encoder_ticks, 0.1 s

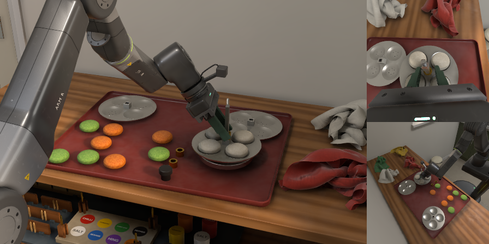R joints -77 57 73 -46 51 105, 367 592 80, 58 2 -81, 4 -100 0, 36. Torso joints 474. Base. Camera 502 -521 702, -19 86 -47, 98 21 -1
1168,2692,2873,1522,2627,3244,36,474,0,0,2048

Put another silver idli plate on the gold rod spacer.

1159,2678,2873,1544,2639,3226,36,474,0,0,2048
